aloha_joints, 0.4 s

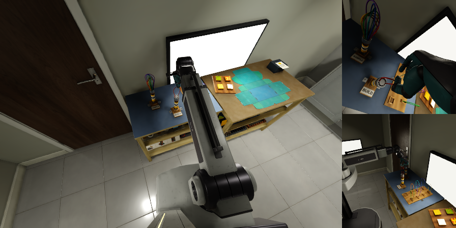R joints -6 97 55 0 -69 -5, 654 77 275, -15 -6 -99, 97 17 -15, 1, tips 17 34 104, 18 62 104, 6 36 86, -9 31 78, -18 32 70. Torso joints 705. Base. Camera 24 166 892, 55 -4 -84, -8 -100 0
[-0.104, 1.692, 0.055, 0.004, -1.200, -0.082, 0.01, 0.017, 0.034, 0.104, 0.018, 0.062, 0.104, 0.006, 0.036, 0.086, -0.009, 0.031, 0.078, -0.018, 0.032, 0.070, 0.705, 0.000, 0.000, 0.000]

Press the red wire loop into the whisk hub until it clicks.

[-0.104, 1.664, 0.054, 0.004, -1.172, -0.082, 0.00, 0.018, 0.034, 0.104, 0.018, 0.061, 0.104, 0.006, 0.036, 0.086, -0.009, 0.031, 0.078, -0.018, 0.032, 0.070, 0.705, 0.000, 0.000, 0.000]
